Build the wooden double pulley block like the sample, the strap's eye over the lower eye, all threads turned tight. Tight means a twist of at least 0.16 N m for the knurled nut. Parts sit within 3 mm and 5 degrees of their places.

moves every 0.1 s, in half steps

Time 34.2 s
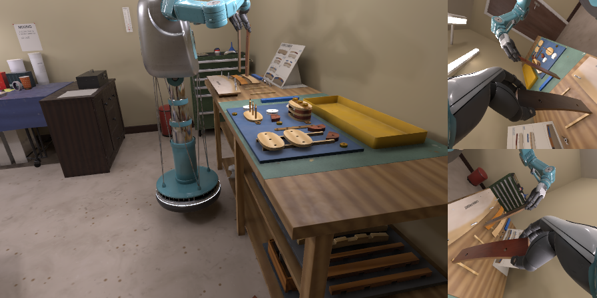C525 R532505661535590524492478597038t514521624i520580626m504570624e491488565 L522505727538591487478522595038t515482624i521422626m504435623e452483806

Rt506531490m500499500
B499497500
B497494501
B496490501
B494486502
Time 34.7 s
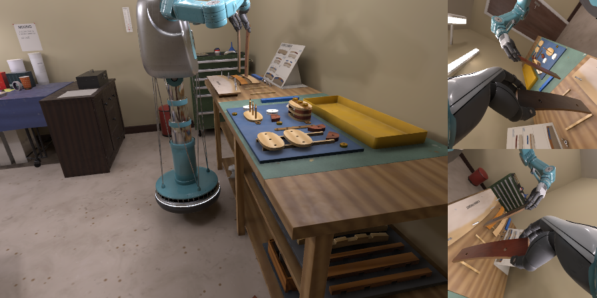C525 R532505658535591523491478597038t514521624i520580626m504569624e490488563 L521505724538591487478522595038t515482624i521422626m504435623e451483803

Rt506530490i500471492m501500500 B492483503
B490479503
B489475503
B488471504
B486468504
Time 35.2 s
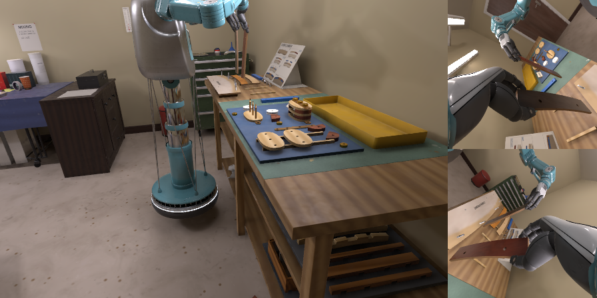C525 R528505645535591524490478597038t515521624i522580625m505569625e488488550 L517505711539591488476522595038t515482624i521422626m504435623e446483790

B484464505
B482461505
B481458506
B480455506
B479452506
